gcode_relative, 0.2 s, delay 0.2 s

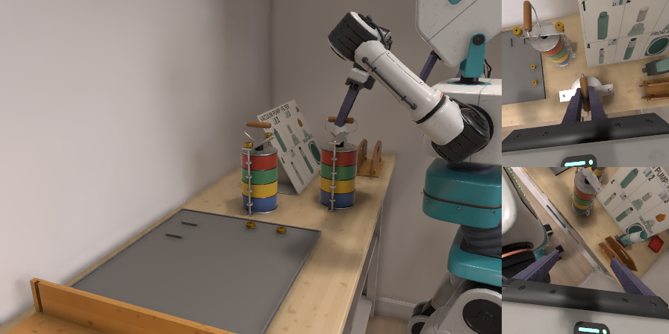R 198 -265 1198, 34 20 -92, 78 -61 15, 128. L 404 13 1127, 35 7 -94, 17 -99 -1, 17. Base. Camera -53 1204 1376, 53 -80 -30, -84 -55 -2

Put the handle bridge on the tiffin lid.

T2 G91 G1 X0.3 Y0.1 Z-0.8 A0.0 B0.0 C0.0 S42.0
